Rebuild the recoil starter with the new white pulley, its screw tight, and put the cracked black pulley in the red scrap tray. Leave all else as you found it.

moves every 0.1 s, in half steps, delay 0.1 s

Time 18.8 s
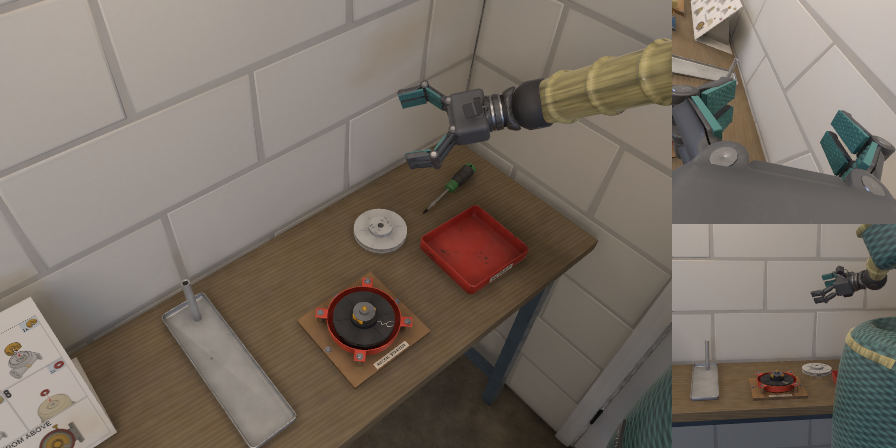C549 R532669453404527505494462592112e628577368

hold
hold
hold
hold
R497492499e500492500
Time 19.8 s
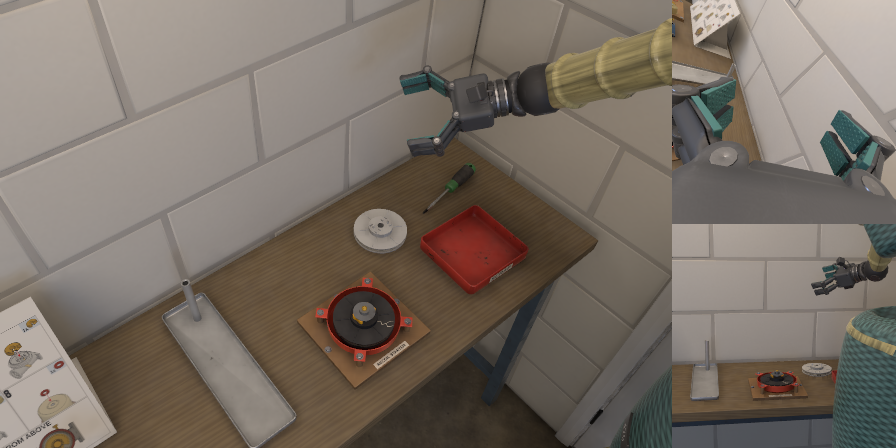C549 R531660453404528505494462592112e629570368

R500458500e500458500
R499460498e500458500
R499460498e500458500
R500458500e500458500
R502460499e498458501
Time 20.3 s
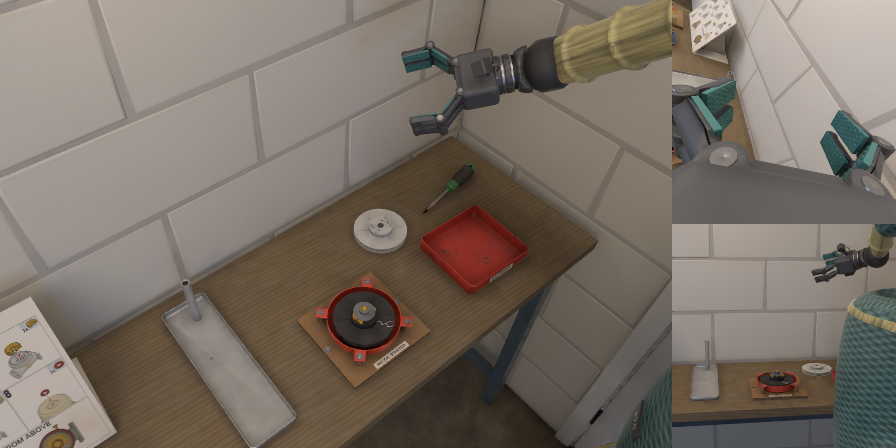C549 R531649453404528505494462592112e630558367

R502464499e495460502
R499476498e492466506
R497490499e493482505
hold
hold
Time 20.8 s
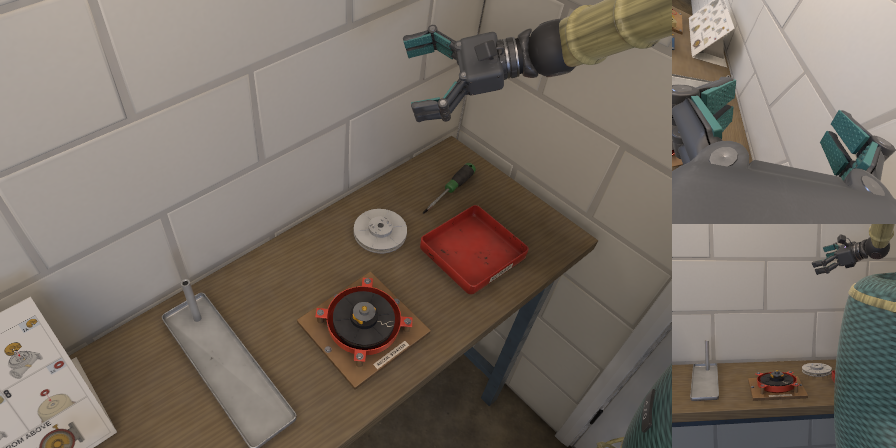C549 R531642453404528505494462592112e628549368

hold
hold
R500502504504496498500
R500510509508490499500
R499518518514484498500
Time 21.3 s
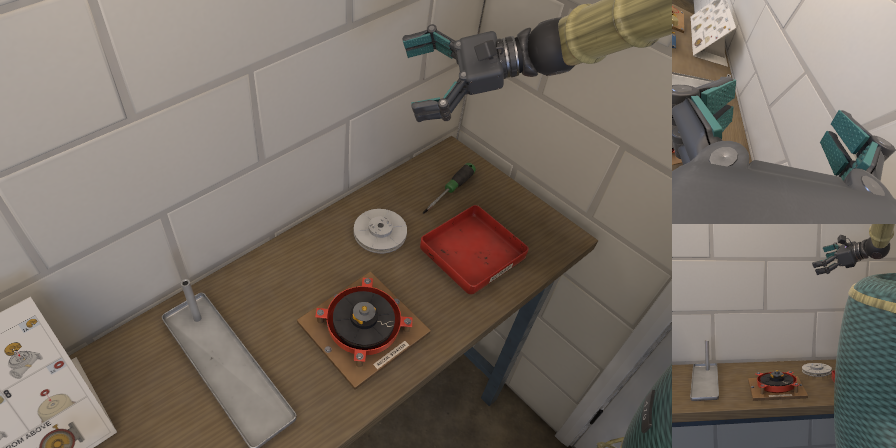C549 R531643454404528503491460591112e628549369

R498524525520480496500
R496526526524476494500
R496528526524474496500e470514557
R499528527525472498500e469516558
R499530527525472498500
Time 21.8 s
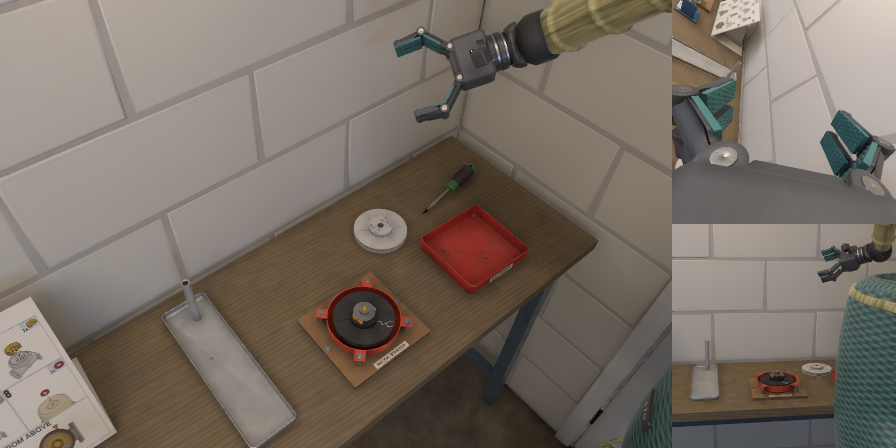C549 R530650460406532489472443577112e622552382

R499528527525474498500
R499528527526474499460
R501528526526474499460
R501528526526474499460e476522545
R501530526527474501460e475522542
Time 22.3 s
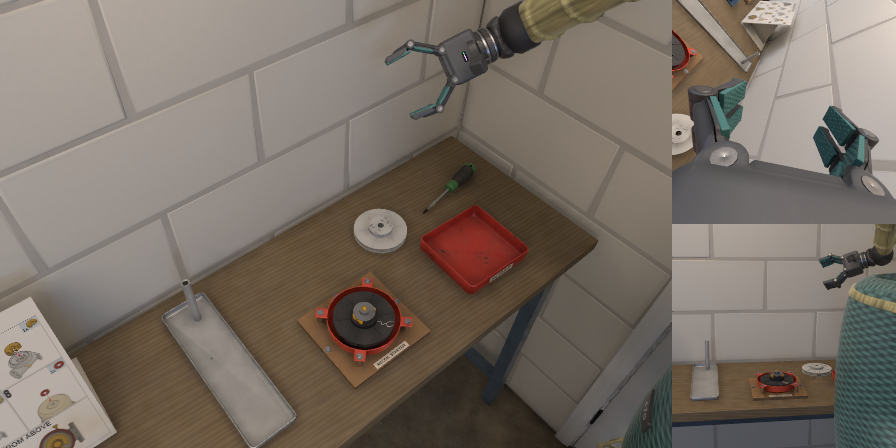C549 R530658468411538475454428552084e616556397

R502530523525474502471e477522543
R502528523525474502500e479520542
R504528524525474502500e480522539
R504528524526474504500
R504530524526476504500
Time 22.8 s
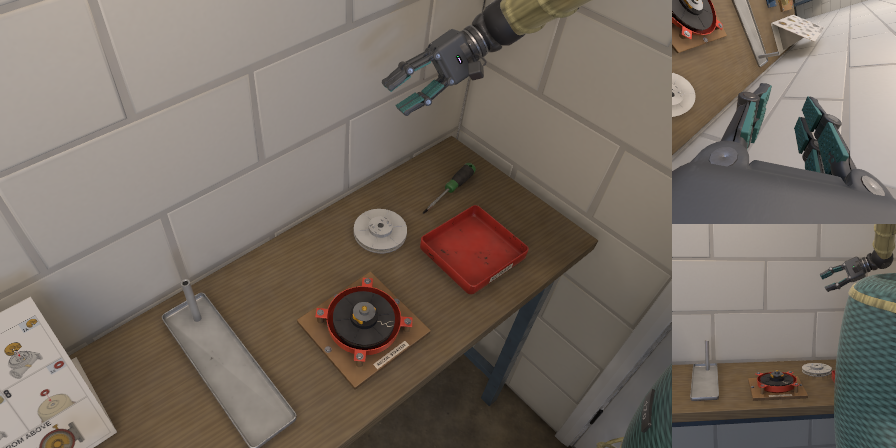C549 R531666475418544463447418520044e610562408

R503530523526476504500
R505530522526474504500
R505528522527474506500e482522530
R506530524527474506500e482522528
R508530523527474506500e486520528
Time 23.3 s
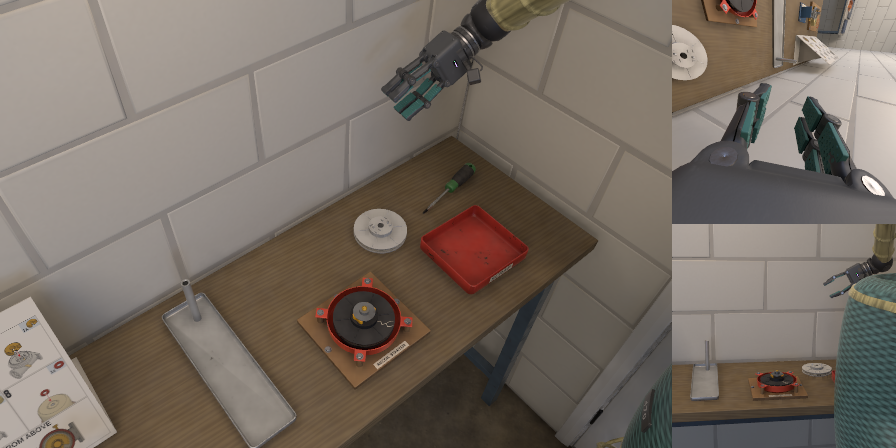C549 R532674482426550456450414487044e606568418

R510530522527474506500e488520527
R509530520525474507500e490520526
R509530520525474507500e490520526
R510530522525476507500e491518524
R512530521525476507500e492518521
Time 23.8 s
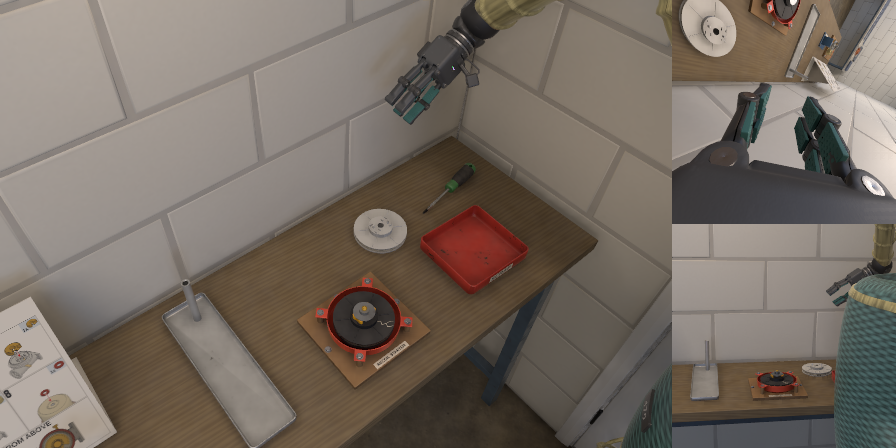C549 R535682488434557451463419455044e602574426

R513532519526474508500e492518521
R513530519526474508500
R515532520525474507500
R514532518525474507500
R514532518526474508500
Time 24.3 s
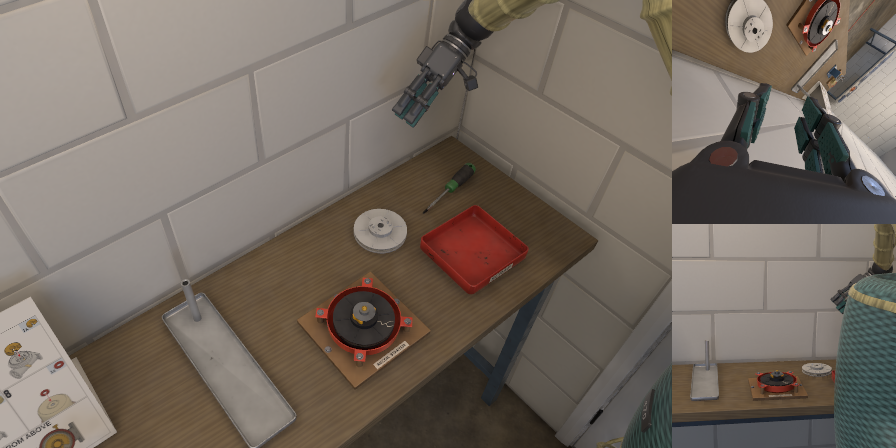C549 R539691493442564450482430430044e601579432

R518532516526474508500
R520532515525474507500e494512511
R521532517525474507500e491514510
R520534515525474507500
R522534514525474507500
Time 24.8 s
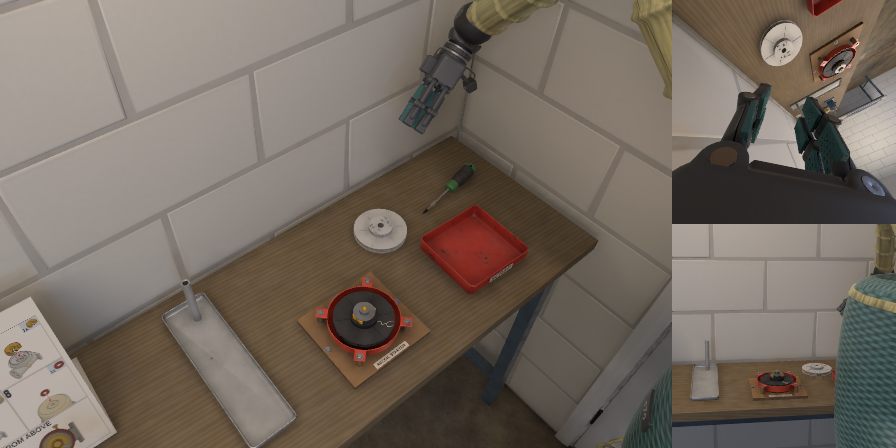C549 R544701498449572453506448415044e600582436

R526534515527472506500
R526536515524472505500
R528536514524472505500e498508510
R530538513526472504500e496506506
R533538510526472504500e499506507
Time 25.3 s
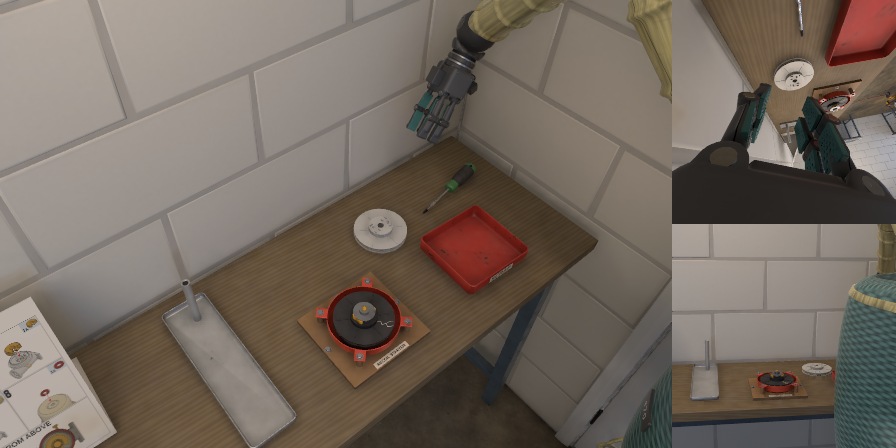C549 R551711503456579458532470410044e601585440

R536540508523472503500
R541542508522472501500
R545542508524472500500
R549544507523472498500e502504505
R554546503523470497500e499506507
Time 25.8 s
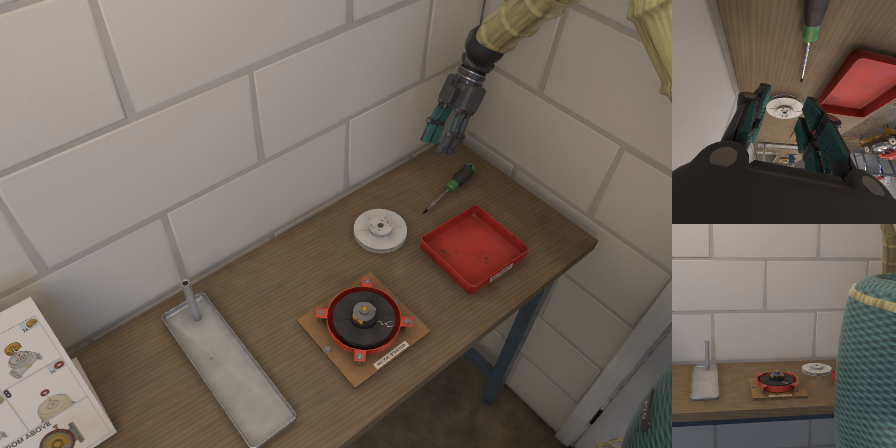C549 R561722506465587466556490418044e602586443

R557548501520470496500e501506508
R559546500517474495500e504506509
R550536500514480496500e503504507
R534524498509486496500
R516510497
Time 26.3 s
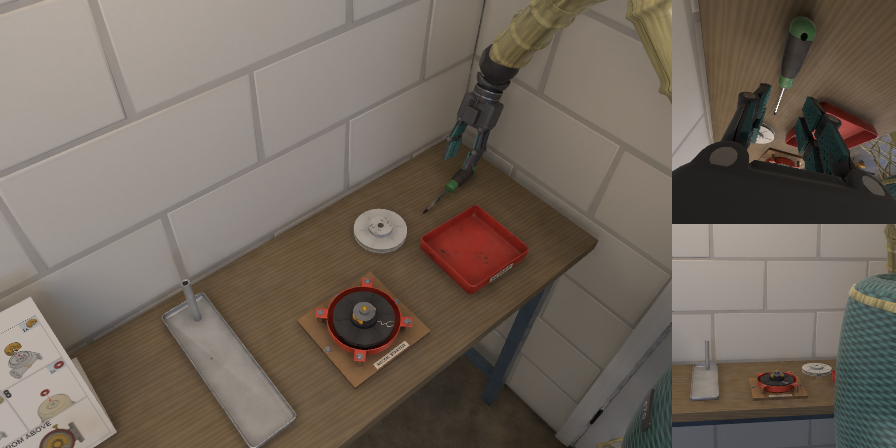C549 R576734506475593473574500432044e603587446

hold
hold
hold
hold
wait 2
R499498498
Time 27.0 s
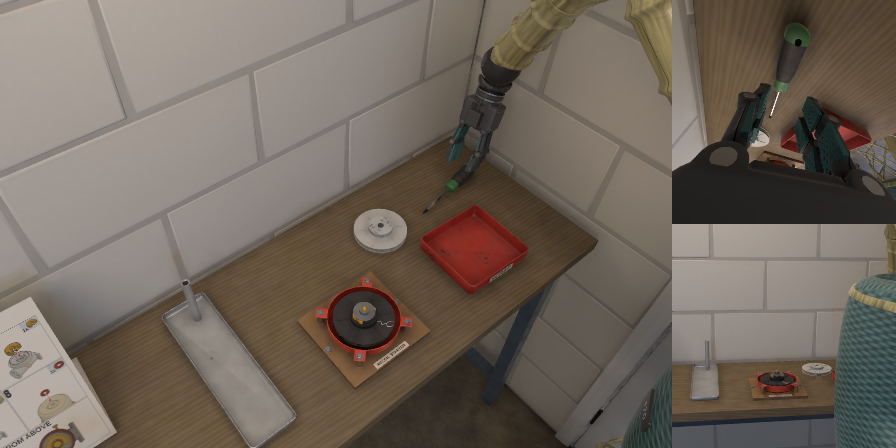C549 R577735506476593473574500433044e603588446

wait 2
R496512502
R495528504
R494550507500502500500e491532528
R493564510e489542533
R494562507e490540533
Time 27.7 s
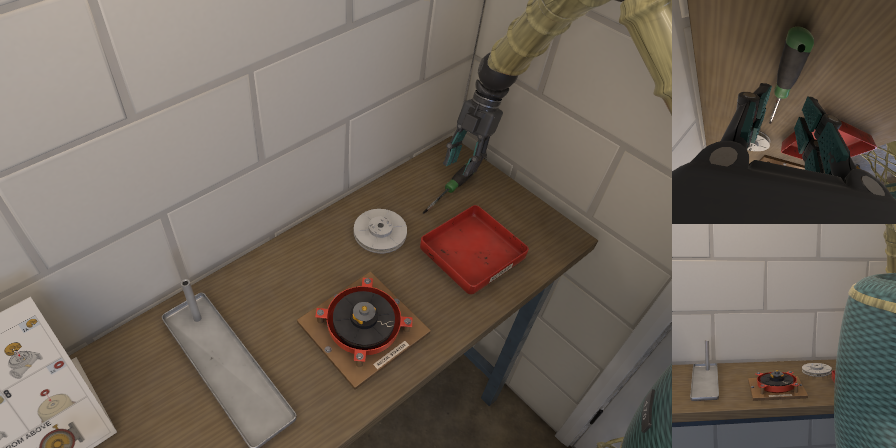C549 R576741507476593473574500433044e602592450

R499550503e494532527
R501532497501502502500e499520518
R499518498e502510510
Re499504503
hold
